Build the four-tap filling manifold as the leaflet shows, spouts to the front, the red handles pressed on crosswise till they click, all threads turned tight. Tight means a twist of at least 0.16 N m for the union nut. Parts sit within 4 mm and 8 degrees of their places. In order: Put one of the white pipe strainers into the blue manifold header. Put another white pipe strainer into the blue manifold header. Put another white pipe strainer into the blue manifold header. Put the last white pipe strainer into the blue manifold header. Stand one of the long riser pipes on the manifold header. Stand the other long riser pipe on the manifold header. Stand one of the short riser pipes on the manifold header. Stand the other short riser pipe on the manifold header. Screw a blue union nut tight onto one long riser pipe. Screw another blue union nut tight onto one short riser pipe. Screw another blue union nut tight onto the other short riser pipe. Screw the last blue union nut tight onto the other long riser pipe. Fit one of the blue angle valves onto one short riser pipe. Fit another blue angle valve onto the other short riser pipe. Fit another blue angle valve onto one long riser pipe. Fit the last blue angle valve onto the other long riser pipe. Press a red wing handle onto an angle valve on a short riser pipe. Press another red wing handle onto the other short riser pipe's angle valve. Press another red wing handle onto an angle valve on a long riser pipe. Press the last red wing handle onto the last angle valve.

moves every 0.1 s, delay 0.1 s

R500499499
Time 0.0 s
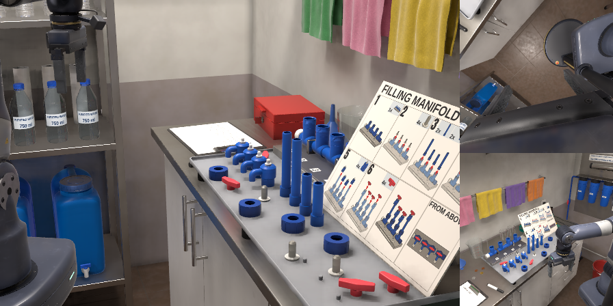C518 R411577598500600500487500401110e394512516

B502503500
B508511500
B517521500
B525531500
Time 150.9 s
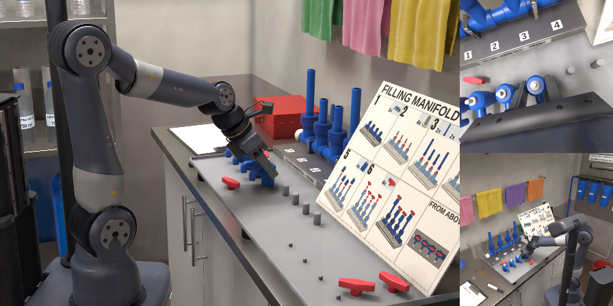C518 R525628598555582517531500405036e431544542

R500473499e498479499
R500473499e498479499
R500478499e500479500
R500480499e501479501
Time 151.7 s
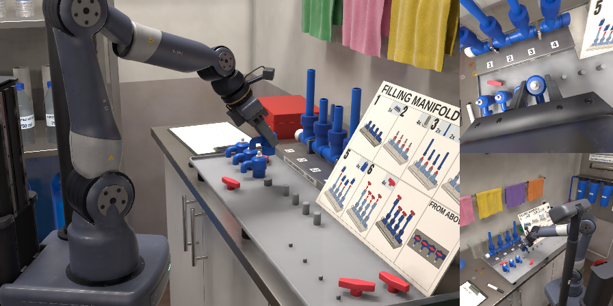C518 R525608598555582518531500405036e430526542

R500492500e503487502
hold
R499500499
hold
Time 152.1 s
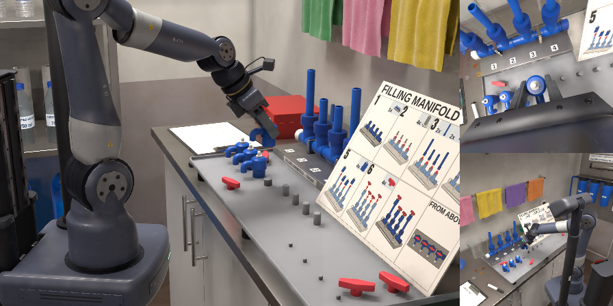C518 R525606598555582518531500405036e431523543

hold
R510489508
R520478517
R526472524
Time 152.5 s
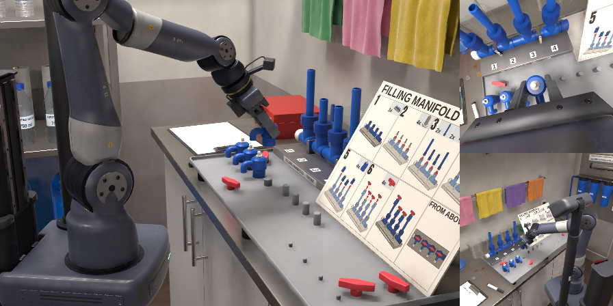C518 R528602601555581518531500405036e434523545

R527470525
R528469526
R529469527
R531473530
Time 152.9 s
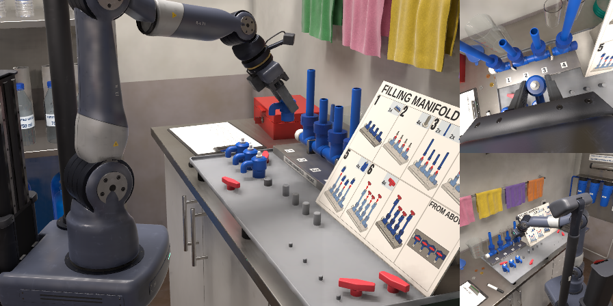C518 R540590612555582517531499405036e444523553

R532479531
R532486530
R531492529
R526500523501500500500
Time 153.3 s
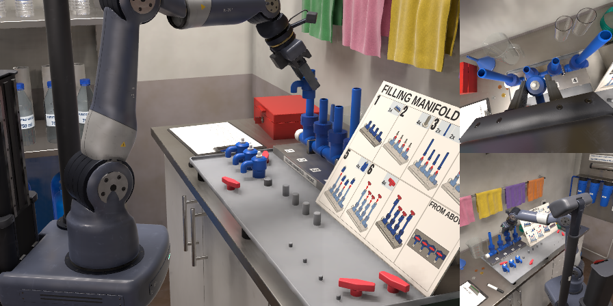C518 R554582625555582517531499405036e458528564

R519505516
R509503507
R502500502
R499499499
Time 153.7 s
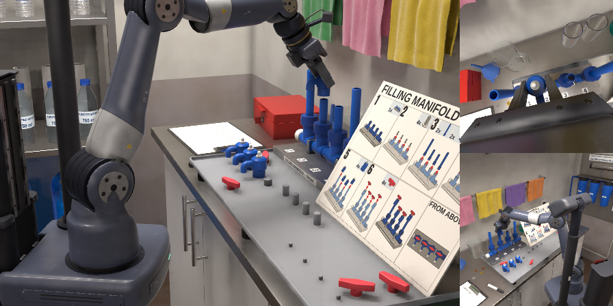C518 R561583632555582518531500405036e463530568

hold
hold
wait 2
R499498499
hold
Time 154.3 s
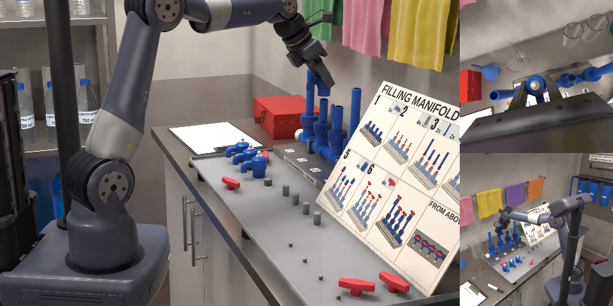C518 R561583631555582518531500405036e463530568

hold
hold
R498503499
R497507499
R499507499
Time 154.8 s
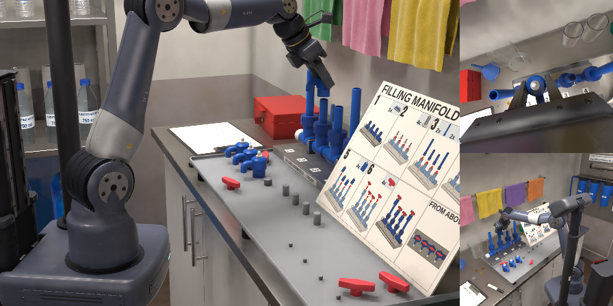C518 R561585631555582518531500405036e463530568

R501505499
R501507499
R499509499
R499510499
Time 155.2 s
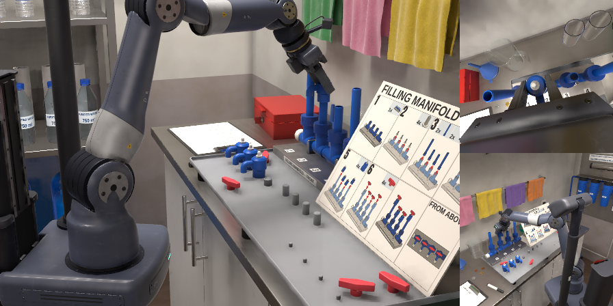C518 R561589632555582518531500405036e464531568

R499510499
R499506499
hold
hold
